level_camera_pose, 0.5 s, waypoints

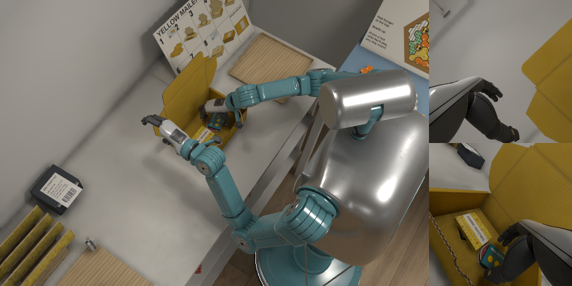R 21 1520 898, 0 100 0, -94 0 34, 62, tips 15 8 125, 21 86 126, 4 86 125. L -160 1317 740, -58 71 40, 58 71 -41, 73, tips 15 -3 124, 21 -91 126, 4 -91 125. Base. Camera 2365, 1 88 47, 100 -1 0
R505880474500600500406500534062t500500500i500500500m500500500 L460829435442571540558571459073t500500500i500500500m500500500 B500500500

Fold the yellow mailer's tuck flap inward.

R513856486490598482409498542053t501505500i500497500m500496500
